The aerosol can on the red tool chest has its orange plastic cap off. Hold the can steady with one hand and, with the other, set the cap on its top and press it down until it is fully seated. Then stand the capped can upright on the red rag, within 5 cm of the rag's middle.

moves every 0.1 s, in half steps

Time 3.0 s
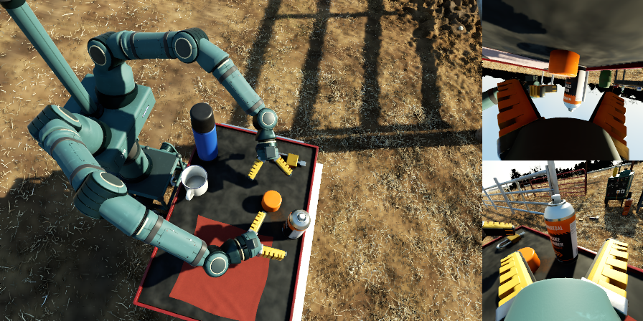C562 R528711299590515542542500409087e416666312 L528717347511548413599500512087e462660438

hold
L500502500
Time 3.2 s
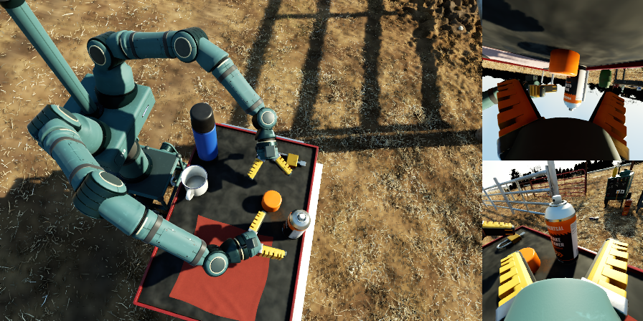C562 R528711299590515542542500409087e416666312 L528717347511548413599500512087e462660438

R514504506 L502510488
R532508516 L504518472
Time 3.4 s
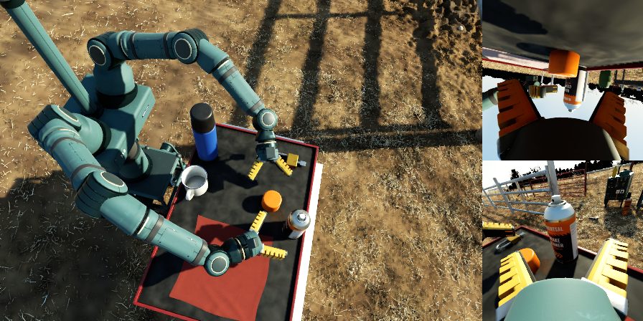C562 R530711300590515542542500409087e417667312 L528718346511548413599500512087e463661438

R552516526 L506530454
R564520528 L510536442
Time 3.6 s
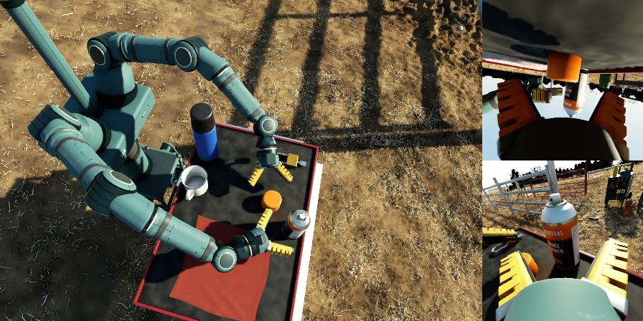C562 R536713303590516542542500409087e421671315 L529721341510549413599500512087e462665434

R564518530 L508536442
R554512526 L506528452
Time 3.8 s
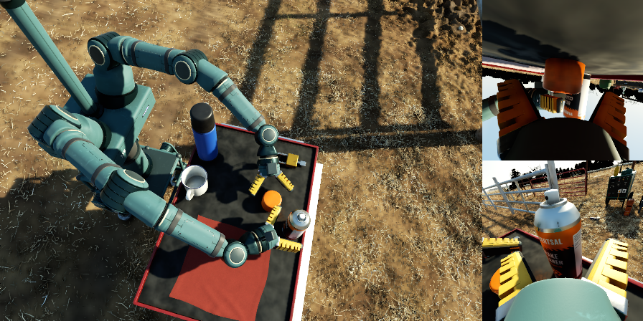C562 R542715306589516542542500409087e426677319 L530725335510549413599500512087e462672427

R542506522 L506522462
R534502516 L504516470
